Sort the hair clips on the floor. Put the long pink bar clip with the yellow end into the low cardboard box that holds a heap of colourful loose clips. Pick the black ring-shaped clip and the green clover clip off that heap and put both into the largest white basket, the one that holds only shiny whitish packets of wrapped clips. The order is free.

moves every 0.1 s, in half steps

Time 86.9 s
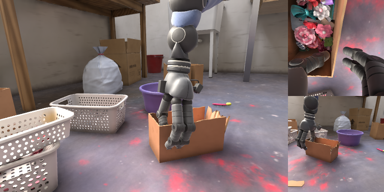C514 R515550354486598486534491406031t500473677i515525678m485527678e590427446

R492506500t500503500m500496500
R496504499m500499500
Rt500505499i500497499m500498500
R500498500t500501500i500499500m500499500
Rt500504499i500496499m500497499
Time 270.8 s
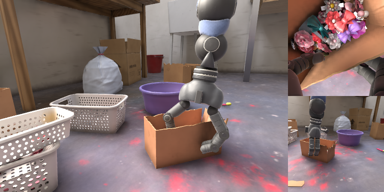C514 R530555354482598490589512457055t500461664i515538665m485538665e590420449

R493480504
R486480501
R482484500
R479488497e498496484
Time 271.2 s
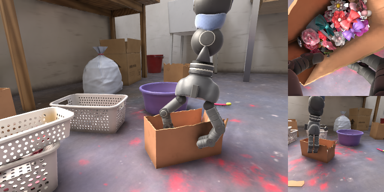C514 R527551355482598490589512457055t500461664i515538665m485538665e590419449

R480490495
R485494496
R489496498
hold
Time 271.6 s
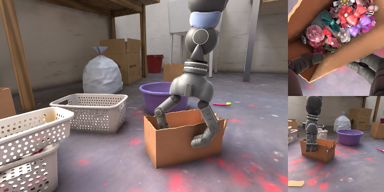C514 R524550354482598490589512457055t500461664i515538665m485538665e589418446

hold
R500498500
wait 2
R500496500
R498496499500504500500
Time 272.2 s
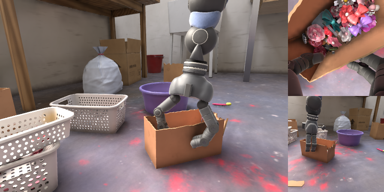C514 R524550354482598490589512456055t500461664i515538665m485538665e589418446

R497494497499512496500
R495492495499518494500
R492490494496524493500
R492488492496530493500
